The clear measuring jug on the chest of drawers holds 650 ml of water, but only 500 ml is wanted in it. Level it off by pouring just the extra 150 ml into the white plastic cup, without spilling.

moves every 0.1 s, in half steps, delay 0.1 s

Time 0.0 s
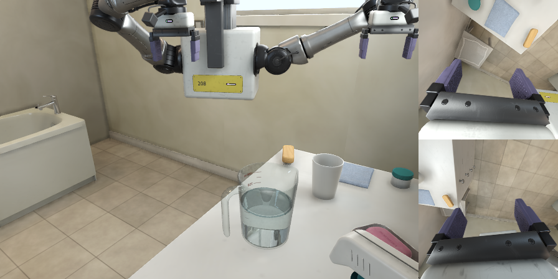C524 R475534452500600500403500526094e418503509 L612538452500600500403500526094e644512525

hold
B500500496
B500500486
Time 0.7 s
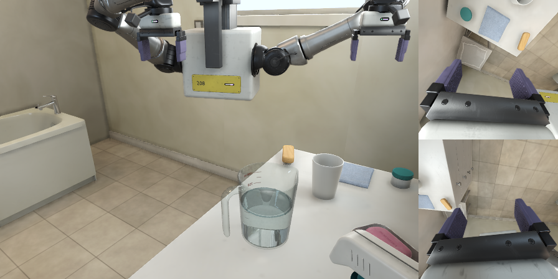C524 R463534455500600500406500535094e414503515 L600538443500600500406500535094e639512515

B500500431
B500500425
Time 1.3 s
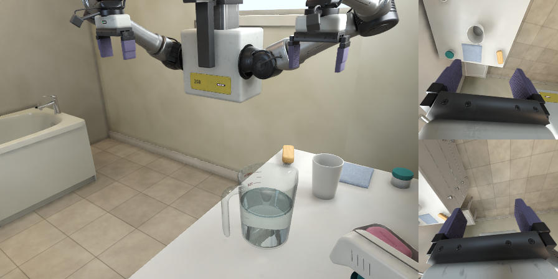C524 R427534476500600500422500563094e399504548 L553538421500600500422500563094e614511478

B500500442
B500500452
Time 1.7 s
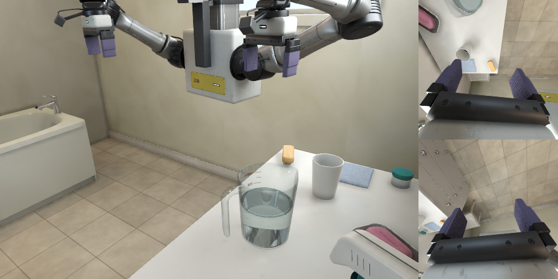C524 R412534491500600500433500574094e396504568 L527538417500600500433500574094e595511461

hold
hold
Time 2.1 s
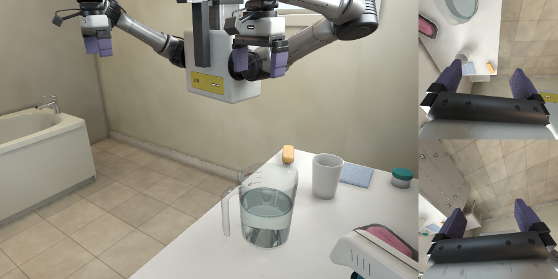C524 R410534493500600500435500576094e396504572 L523538416500600500435500576094e591511458

L494508490500502500500
L490518475501506498500
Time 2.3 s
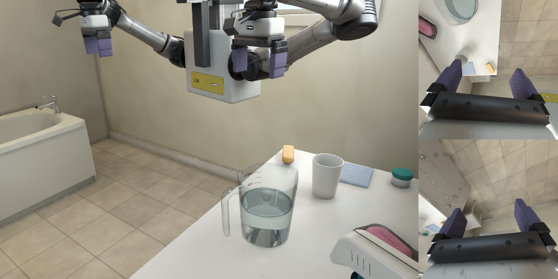C524 R410534493500600500435500576094e396503572 L523538416500600500435500576094e590511458

L483530458502508496500
L472544439502510496500
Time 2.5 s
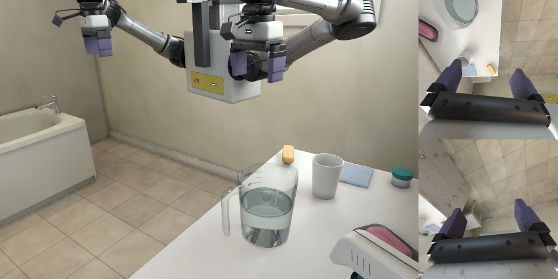C524 R410534493500600500435500576094e396503572 L522540412501600501437500578094e589511457

L465554425504514497500
L462560414504516497500
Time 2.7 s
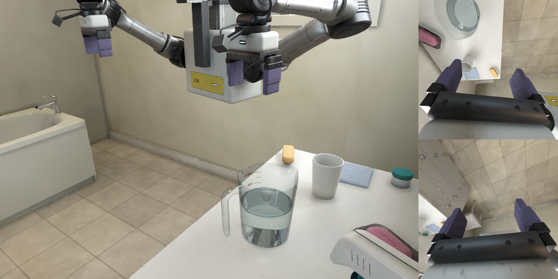C524 R410534493500600500435500576094e396503572 L518545405502600502440500580094e584510454

L458564408503518495500
L457566406501518494500
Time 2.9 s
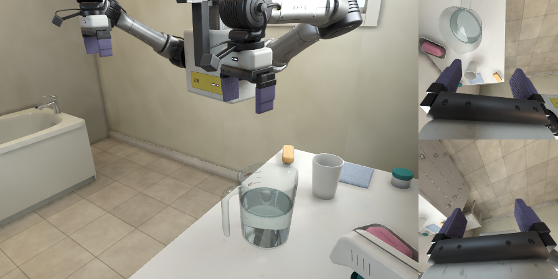C524 R410534493500600500435500576094e396503572 L514552396504600503445499584094e576509450

L458566408502518496500
L463568415502516496500
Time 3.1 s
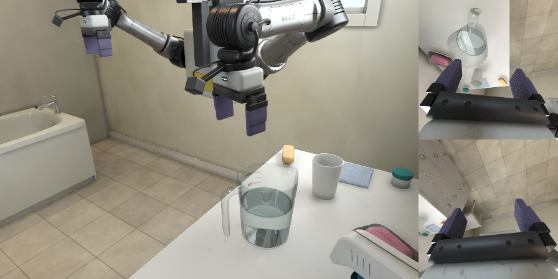C524 R410534493500600500435500576094e396503572 L510559386506600504451500587094e565510445

L470568425500514496500
L479566443499512497500
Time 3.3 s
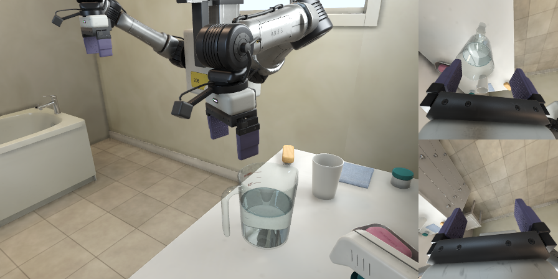C524 R410534493500600500435500576094e396503572 L506566378508600505456499590094e554513441

L487562463500508500500
L498550481500504500500
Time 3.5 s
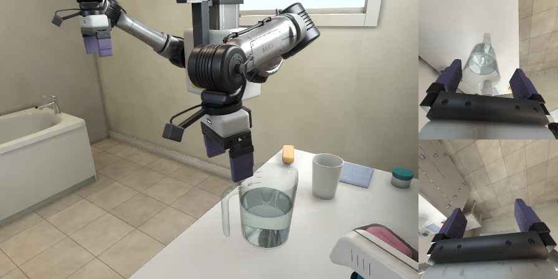C524 R410534493500600500435500576094e396503572 L504573372509599505460500592094e546518438

L504538493
L505524498498500499500
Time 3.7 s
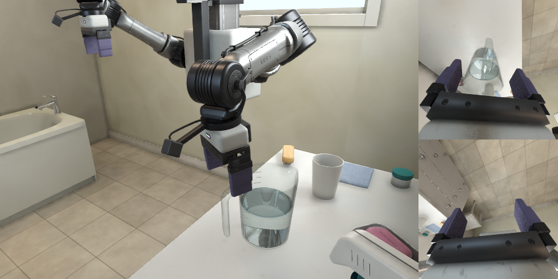C524 R410534493500600500435500576094e396503572 L504578371509599505461499592094e544521437

L504512502
L502504501
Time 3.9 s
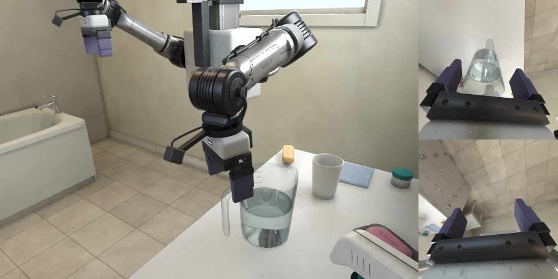C524 R410534493500600500435500576094e396503572 L504580371510599504461500592094e544523436

L500500500
hold
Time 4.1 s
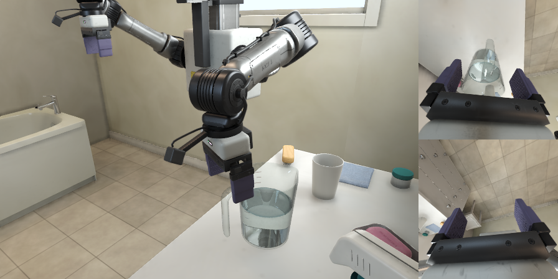C524 R410534493500600500435500576094e396503572 L504581371510599504461500592094e545523436

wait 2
L502506501500500500460
L504518502500500500460
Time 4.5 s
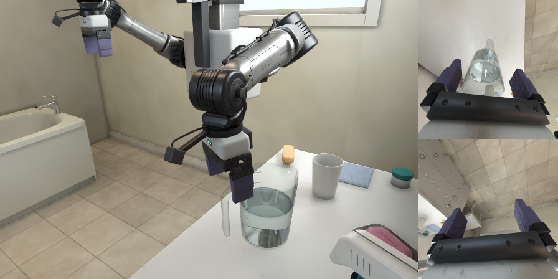C524 R410534493500600500435500576094e396503572 L504581371510599504461500592094e545522436

L508540502500500500460
L510558503500500500460
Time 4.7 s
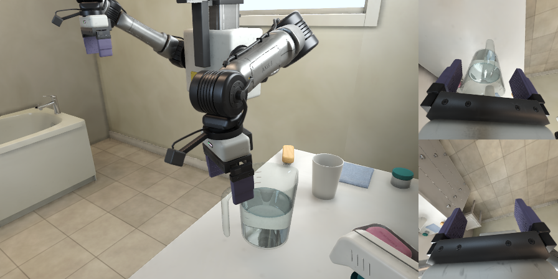C524 R410534493500600500435500576094e396503572 L505582371510599504461500592089e545523436

L511564505500500500460
L511558505500500500460
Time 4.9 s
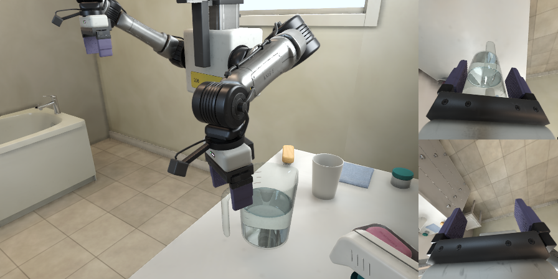C524 R410534493500600500435500576094e396503572 L506588371510599504461500592071e546525436

L507538504500500500460
L505520503500500500460
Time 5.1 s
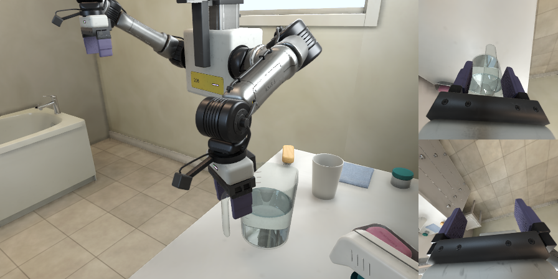C524 R410534493500600500435500576094e396503572 L507594372510599504461500592053e547527435

L502506501500500500460
L501500498500500500465
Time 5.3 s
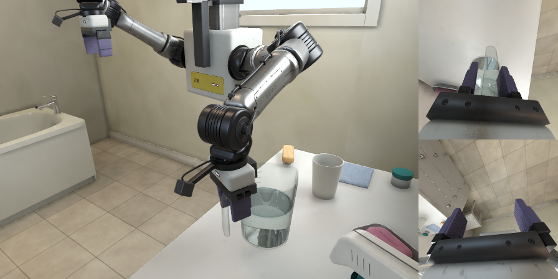C524 R410534493500600500435500576094e396503572 L507597372510599504461500592035e548528435

hold
hold
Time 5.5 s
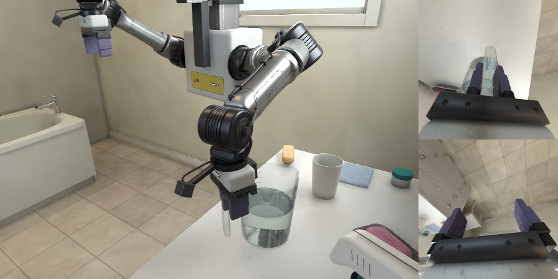C524 R410534493500600500435500576094e396503572 L507597372510599504461500592022e548528435

hold
L500496500
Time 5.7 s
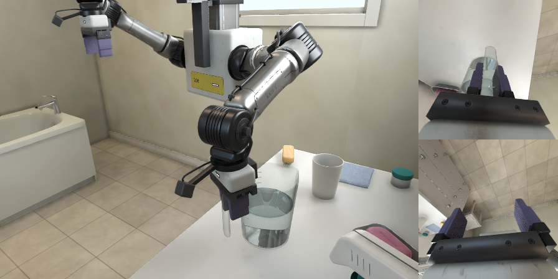C524 R410534493500600500435500576094e396503572 L507597372510599504461500592022e548529435

L502492501500500500500
L502484501
